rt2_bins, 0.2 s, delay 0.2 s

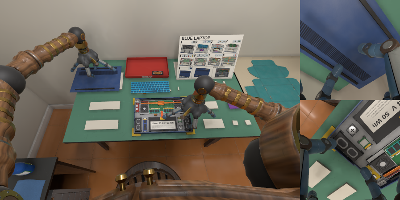R 402 -297 64, -8 2 -100, 99 -14 -8, 82, tips 0 -52 178, 145 0 159, 0 49 178, -143 0 160. L 854 257 78, 0 1 -100, -99 14 0, 54, tips 0 37 179, 146 0 157, 0 -37 178, -146 0 157. Base. Head -10 58. Camera 105 -13 816, 52 -9 -85, -17 -98 0

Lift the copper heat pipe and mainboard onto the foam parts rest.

0 128 128 129 128 128 128 132 128 128 128 128 128 128 128 128 128 128 128 128 128 128 128 128 128 128 184 128 128 128 128 128 128 128 128 128 128 128 128 128 128 128 128 128
